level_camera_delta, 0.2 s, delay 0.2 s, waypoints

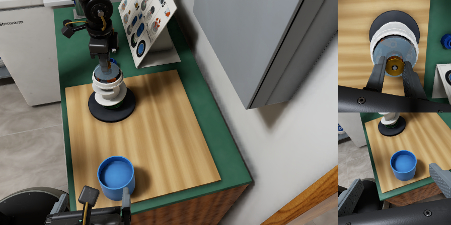R -112 557 183, -8 65 76, 99 -3 12, 110. L -157 624 620, 0 100 0, 2 0 100, 27. Camera 837, 5 81 58, 100 -6 0

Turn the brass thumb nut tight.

R500501500 L500499500500532500473
